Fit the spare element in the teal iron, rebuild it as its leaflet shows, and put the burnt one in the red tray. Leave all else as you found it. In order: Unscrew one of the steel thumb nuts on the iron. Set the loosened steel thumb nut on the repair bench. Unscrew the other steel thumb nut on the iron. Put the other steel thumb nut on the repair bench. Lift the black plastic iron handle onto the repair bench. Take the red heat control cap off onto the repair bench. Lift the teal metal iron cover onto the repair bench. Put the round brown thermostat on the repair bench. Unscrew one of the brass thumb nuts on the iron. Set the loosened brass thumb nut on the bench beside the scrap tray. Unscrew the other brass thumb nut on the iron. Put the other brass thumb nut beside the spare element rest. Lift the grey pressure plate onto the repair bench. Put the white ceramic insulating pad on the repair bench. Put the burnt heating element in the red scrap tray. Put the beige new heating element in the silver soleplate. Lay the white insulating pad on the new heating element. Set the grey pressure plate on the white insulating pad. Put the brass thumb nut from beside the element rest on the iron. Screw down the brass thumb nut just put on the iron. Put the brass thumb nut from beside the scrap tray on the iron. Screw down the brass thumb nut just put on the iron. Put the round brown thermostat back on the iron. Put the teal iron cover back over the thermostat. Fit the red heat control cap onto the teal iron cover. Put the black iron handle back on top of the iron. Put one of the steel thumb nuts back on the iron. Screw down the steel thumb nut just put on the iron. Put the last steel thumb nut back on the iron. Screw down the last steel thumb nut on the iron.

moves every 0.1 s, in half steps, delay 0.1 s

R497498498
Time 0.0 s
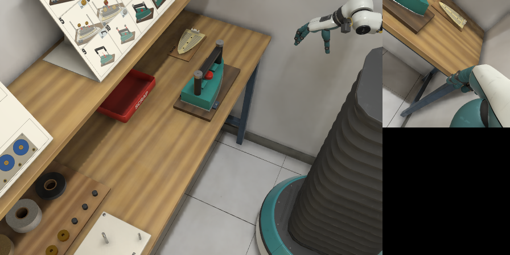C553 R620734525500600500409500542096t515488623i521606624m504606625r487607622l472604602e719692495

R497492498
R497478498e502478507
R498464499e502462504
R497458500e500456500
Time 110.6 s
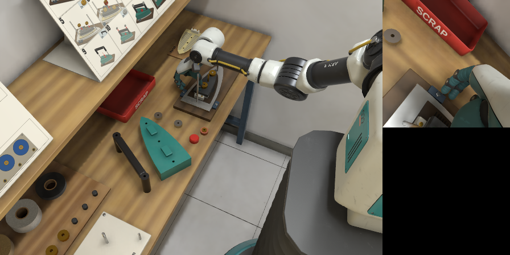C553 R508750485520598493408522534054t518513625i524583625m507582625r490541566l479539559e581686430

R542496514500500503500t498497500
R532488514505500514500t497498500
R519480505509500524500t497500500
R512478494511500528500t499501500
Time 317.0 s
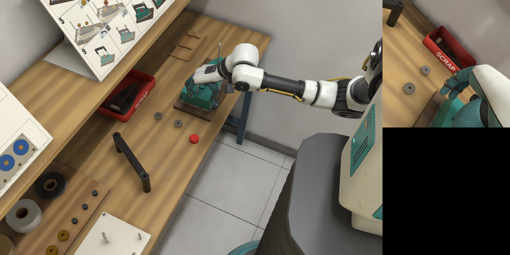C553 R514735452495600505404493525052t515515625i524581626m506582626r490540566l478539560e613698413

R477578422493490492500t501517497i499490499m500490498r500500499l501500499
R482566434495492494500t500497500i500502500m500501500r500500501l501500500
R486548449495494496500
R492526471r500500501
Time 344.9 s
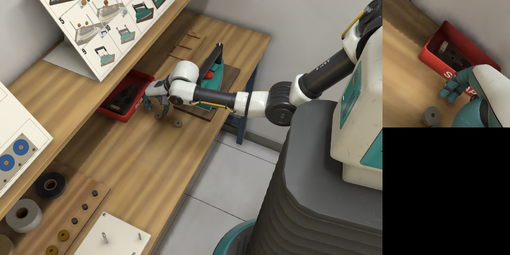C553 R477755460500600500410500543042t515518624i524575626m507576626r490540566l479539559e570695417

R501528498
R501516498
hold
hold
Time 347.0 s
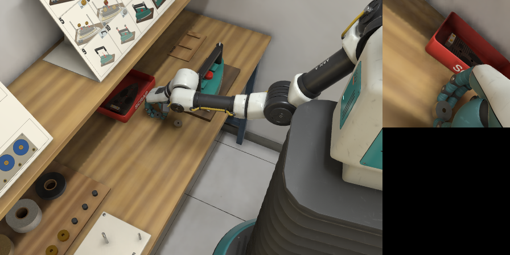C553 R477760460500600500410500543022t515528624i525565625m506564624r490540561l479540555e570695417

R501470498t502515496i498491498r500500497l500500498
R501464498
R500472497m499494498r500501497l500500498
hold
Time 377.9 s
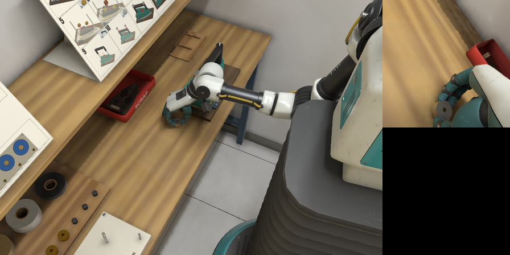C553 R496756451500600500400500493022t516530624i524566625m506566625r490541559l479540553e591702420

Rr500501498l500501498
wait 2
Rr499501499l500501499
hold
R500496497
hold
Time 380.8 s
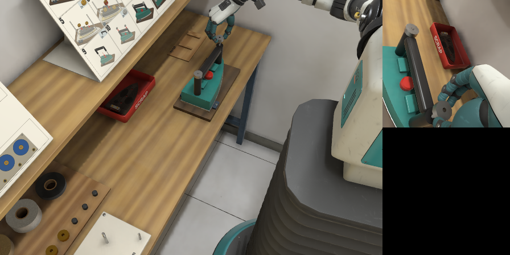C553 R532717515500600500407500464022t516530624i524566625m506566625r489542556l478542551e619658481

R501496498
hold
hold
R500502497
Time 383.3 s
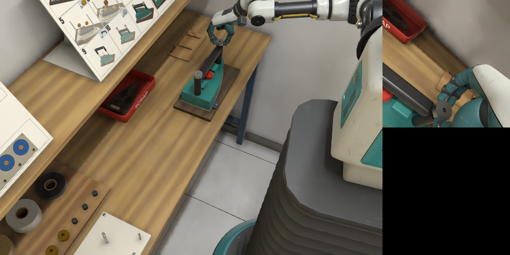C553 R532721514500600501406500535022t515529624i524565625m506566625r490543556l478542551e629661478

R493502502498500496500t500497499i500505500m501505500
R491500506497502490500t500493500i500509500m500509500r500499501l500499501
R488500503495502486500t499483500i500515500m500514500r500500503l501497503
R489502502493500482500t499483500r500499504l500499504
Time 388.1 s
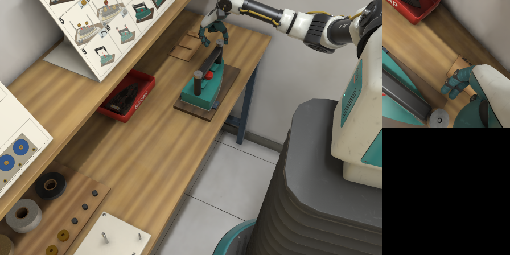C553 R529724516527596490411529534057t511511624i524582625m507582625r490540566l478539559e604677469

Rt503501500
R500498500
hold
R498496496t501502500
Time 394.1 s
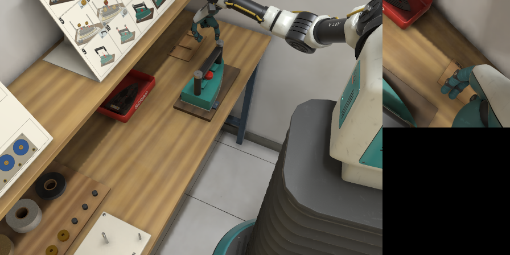C553 R523725524527596489411529534053t514515624i524582625m507582625r490540566l478539559e592675469

R521492443502500501500
R507490458508500516500
R506484482513500532500
R506482495514500538500
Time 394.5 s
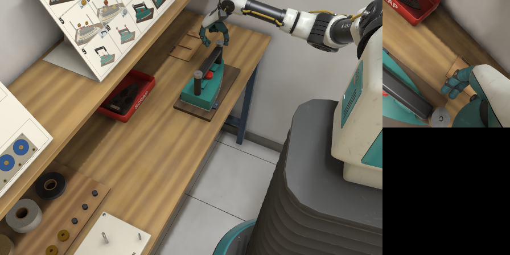C553 R529724516520598494409521535055t514512624i524582625m507582625r490540566l478539559e614674472

R507482498511500536500
R504488495507500523500
hold
R498496496500500503500
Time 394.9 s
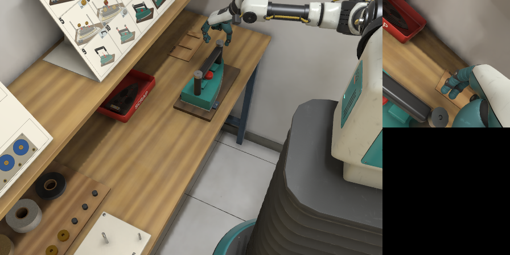C553 R529721515501600500407500536055t514512624i524582625m507582625r490540566l478539559e626666475

hold
hold
hold
hold
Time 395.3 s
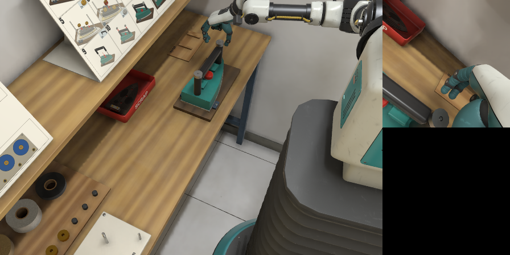C553 R529721515500600500407500536055t514512624i524582625m507582625r490540566l478539559e626665476

R502498497t501506500i500494500m500495500
R506498495t501512500i500488500m500488500
R506498495t500512500i500488500
R506498495t500511500i500488500m500489500
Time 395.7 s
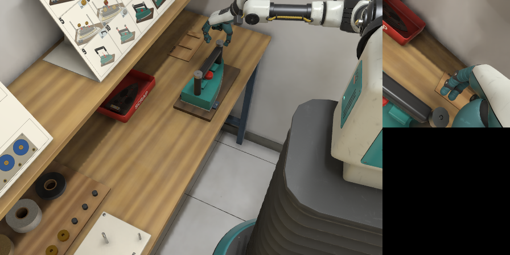C553 R530722515500600500407500536041t515519624i524574625m507574625r490540566l478539559e627664476

R505496496t500499500i500501500m500501500
R505498496t501503499i499501500m500501500r500500499l500500499
R504498495t501508498i499500499m500499499r500500497l501500497
R504498495t501518496i499490498m499490498
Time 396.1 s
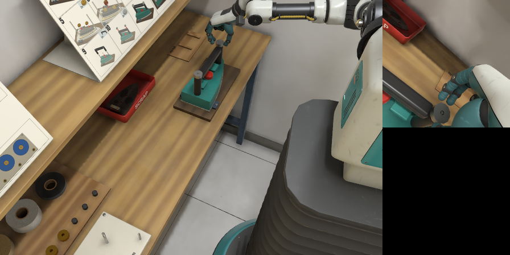C553 R531722515500600500407500536034t515522624i524570625m507571625r490540566l478539559e628662477

Rr500500497
R500496497500504500500r500500497l501501498
R498496499500506500500t501513497i499493499m500494499l501500498
R498496499500514500500m500494498r500500497l500500498
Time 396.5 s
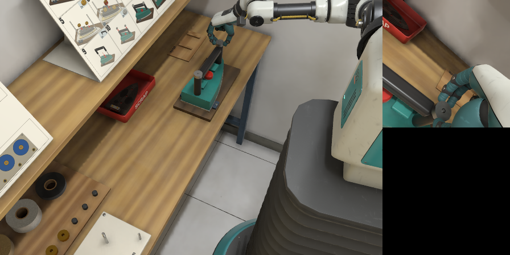C553 R532722515500600500407500537023t515528623i524565624m506566624r490540562l479540556e629662477

R498498499500540500500t501515496i499493498m500494498r500501497l500500498
R498498499500568500500i499492498m500493498l500500498
R500498497500588500500
R500498500501596498500t502516496r500501498l500501498
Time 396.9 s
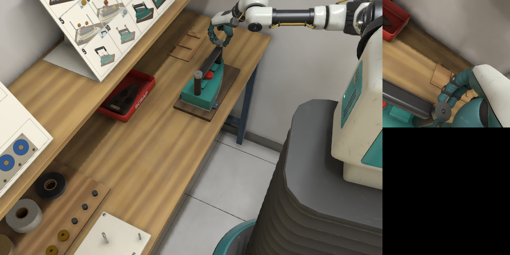C553 R532722515500600500424500565022t515528624i524565625m506565625r490541559l479540553e626673470

R500498500501602498500
R500498497501602498500
R500498497501576498500r500501499l500501499
hold
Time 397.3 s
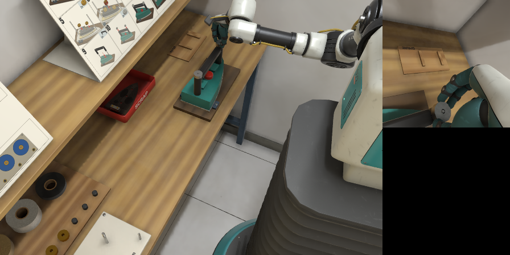C553 R532722515499600500481500598022t515528624i524564625m506565625r490541557l478541552e609688457

R501498498501510498500
hold
Rt503515496i499493498m500494498r499501499
Rt503511497i499495499m500496498
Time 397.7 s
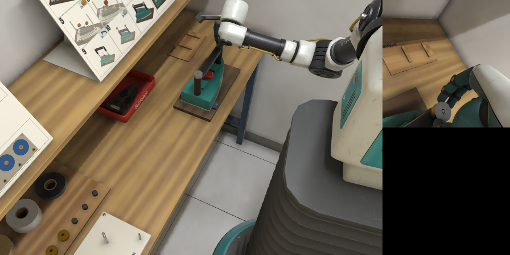C553 R532722515500600500490500599022t515528624i524564625m506564625r490542556l478541551e607689456

hold
hold
Rm500496499
Rt501507498i499497499m500498499
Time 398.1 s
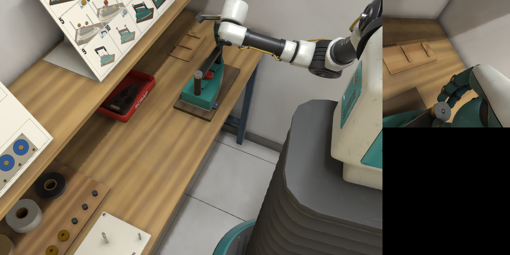C553 R532722515500600500489500599022t516528624i524565625m506565625r489543556l478542551e607689456

R498498499500498500500t500501500i500499500m500499500
R498498499500478500500t500498500i500502500m500502500
R500498500500434500500t500496500i500504500m500504500
R500498500500398500500t500495500i500507500m500506500r500499501l500499501
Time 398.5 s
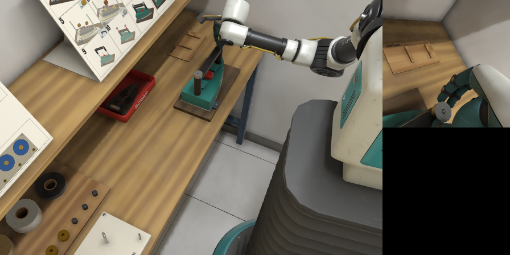C553 R532722515500600500479500598026t516526624i524566625m506566625r489543556l478542551e608689457

R501496498500382500500t499495500m500505500r500499502
R501494496499386502500r500498506l501498505
R499492494499402502500t500499500r500499504l501499504
R496492495499420502500t500501500l501498504
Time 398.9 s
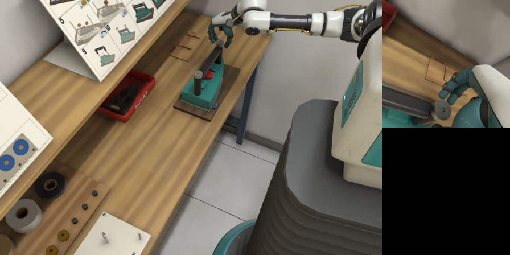C553 R532722515501600501413500550037t515520624i524572625m506572625r490541561l478540555e629666475

R495494496499430502500r501498503l500500504
R497496498499432502500r501498503
R498496499500432500500r500499503
R498496499500432500500l501500502
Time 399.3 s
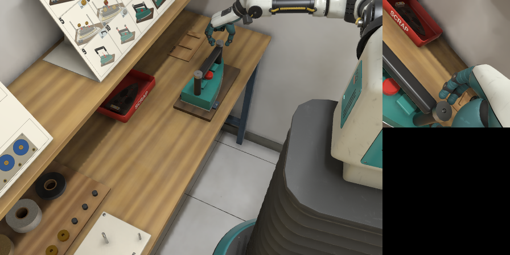C553 R532722515501600501400501505036t515521624i524572625m506572625r490539564l478539559e626658480

R500496497499432502500r500501501
R498494496499454502500r500501501
R498494496499478502500r500501501
hold
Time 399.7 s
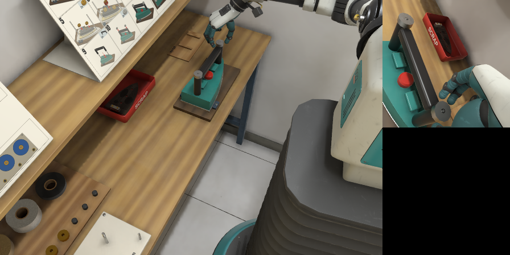C553 R531722515500600500404500473036t515521624i524572625m506572625r490540565l479539560e620661480

Rr500500501
hold
Rt500504500i500495500m500496500
R500498497501502498500
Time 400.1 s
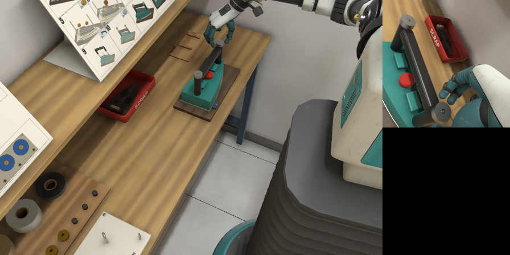C553 R532722515500600500404500472034t515522624i524571625m506571625r490540566l479539560e620661480

R500498497501504498500t500504500i500495500
R500496497500504500500t500504500i500495500m500496500
R500496497500506500500i500496500m500496500
R500496497500508500500t500498500
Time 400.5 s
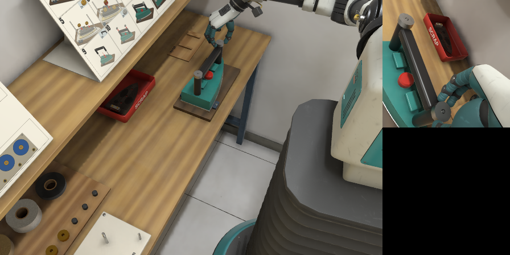C553 R532722515500600500403500475025t515525624i524565626m506566625r490540566l479539560e620661480

R501498498500522500500t500504499m501500500r500500499l500500499
R501498498500544500500t501509498i499497499m500499499r500500497l500500497
R501498498501562498500t501511498i499496499m500498499
R501496498500568500500i499495498m500496498r500500497l501500497
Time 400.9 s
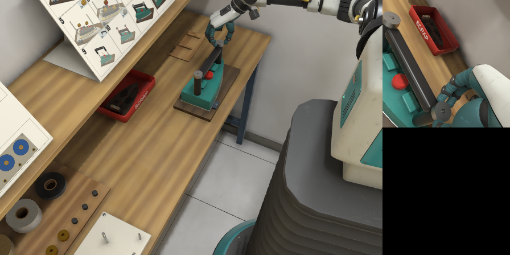C553 R532722515501600500400501501023t515527624i524565626m506566625r490540564l479539558e626659480

R500496497502570501500t501509498i499494498r500500497l501501497
R500496497502572501500r500500497
R498496499502574501500m500495498r500500497l500500498
R498496499500586500500t502510497i499493498r500500497l500500498
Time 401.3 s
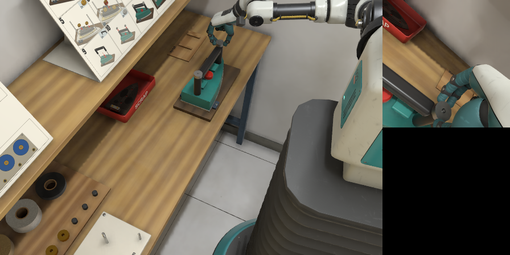C553 R532722515500600500409500542023t514528624i524565625m507566624r490540561l479540555e629662477

R498496499500602500500t502511497l500500498
R500496500502616501500t502513497i498491498m499493498r500501498l500501498
R500496500503622500500t503515496m499492498l500501498
R500496497501592498500t503516496r499501499
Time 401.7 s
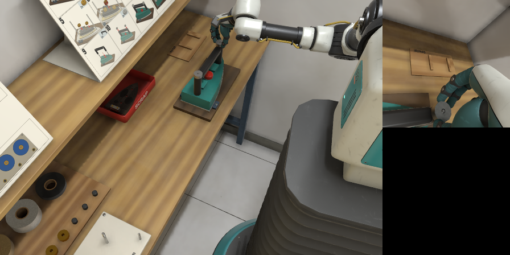C553 R532722515499600500468500595022t514527624i524564625m506564624r491540558l479541552e615685460

R498496496500548497500m500494498r499501499l500501499
R501496498501514498500i498491497l500501499
R501496498501502498500
Rt506516496r500502499
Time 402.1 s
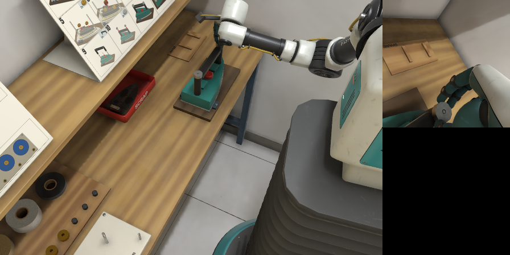C553 R532722515500600500489500599021t512528624i524563625m506564625r490541557l478542551e607689456

hold
Rt505511497i499494498m500495498r500501500
Rt501503500i500498500m500499500r500499500
Rt500499500i500501500m500501500
Rt500497500i500504500m500503500r500499500
Rt500495500i499507500m500505500r500499501l500500501
Rt502482500i500520500m500519500r500500503l500499501
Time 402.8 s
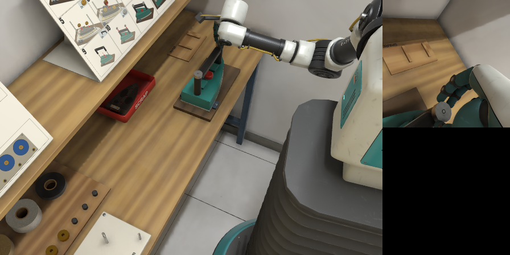C553 R532722515500600500489500599026t512525624i525566625m506567625r490542556l478542551e607689456

Rt502484500i499518500r500499504l501498505
Ri500512499m500512500r500499507l500499503
Rt501496500l501499506
Rr500500504
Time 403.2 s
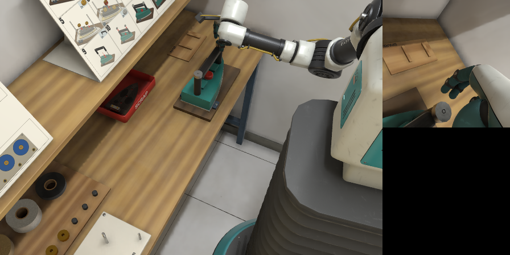C553 R532722515500600500489500599059t514510624i524584625m506584625r490540561l478540555e607689456

Rt501500500r500500502l501499504
Rr500500502
R501492498
R501478498
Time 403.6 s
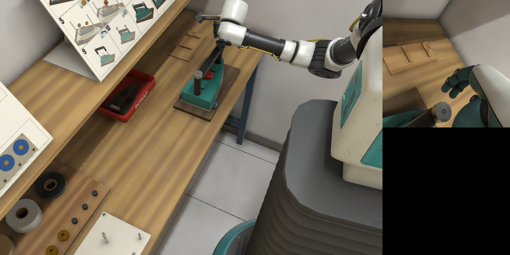C553 R532722515500600500489500599061t515509624i524585625m506584625r490540566l479539559e607689456

R505462504
R517462518
R534470538497500500500
R551484559
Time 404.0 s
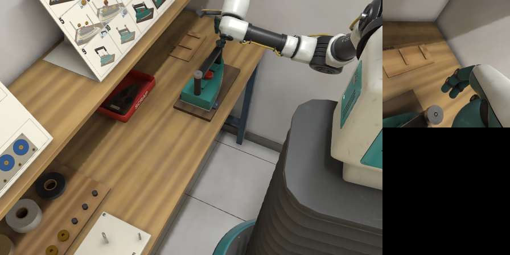C553 R533716516500600500489500599061t515509624i524585625m506584625r490540566l479539559e608687459

R559488570500500500500
R561490574
R557490571
R546490558
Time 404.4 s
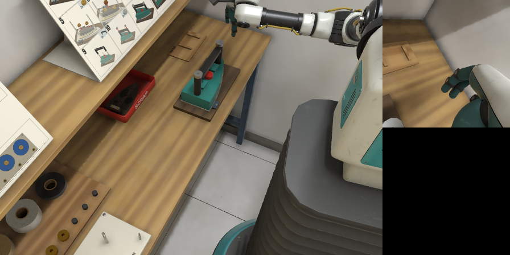C553 R545715531500600500489500599061t515509624i524585625m506584625r490540566l479539559e625666475

R533492540
R515494519
hold
hold
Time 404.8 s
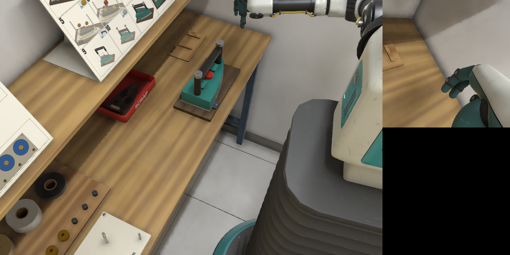C553 R551714539500600500489500599061t515509624i524585625m506584625r490540566l479539559e628657480

hold
hold
hold
hold
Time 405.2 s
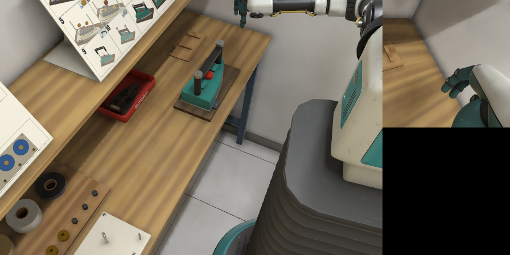C553 R551714539500600500489500599061t515509624i524585625m506584625r490540566l479539559e628658479

hold
hold
hold
hold
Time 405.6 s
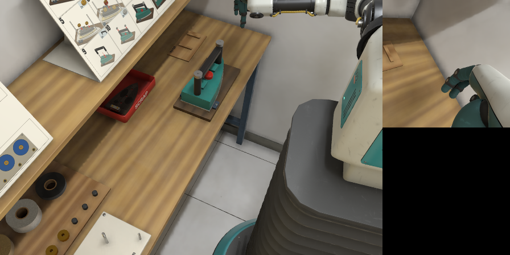C553 R551714539500600500489500599061t515509624i524585625m506584625r490540566l479539559e628658479

done
